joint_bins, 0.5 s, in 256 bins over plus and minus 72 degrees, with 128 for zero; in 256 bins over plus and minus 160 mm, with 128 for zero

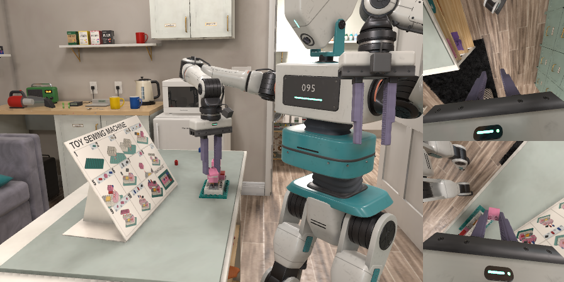R joints 109 51 -108 125 -83 81 -10, 367 -196 949, 1 0 -100, 99 -16 1, 31. L joints 134 65 -97 121 -69 110 -81, 354 313 1141, 15 13 -98, -68 73 -1, 41. Torso joints 367. Base. Camera 999 647 1303, -58 -78 -24, -80 60 -2

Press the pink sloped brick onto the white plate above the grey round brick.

132 152 124 146 124 132 175 41 128 128 128 128 128 128 128 82 128 128 128 128
